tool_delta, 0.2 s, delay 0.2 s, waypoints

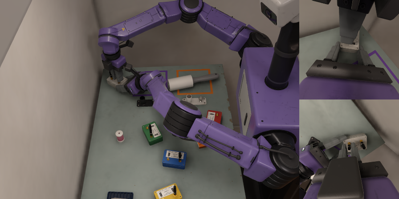R -215 953 948, 0 100 0, -77 1 63, 16. L -193 993 945, -66 55 51, 61 0 79, 54. Base. Camera 1815, -6 76 65, 100 8 0

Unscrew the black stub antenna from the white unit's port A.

R500499500500500594500 L500500499500500500490 B500500500
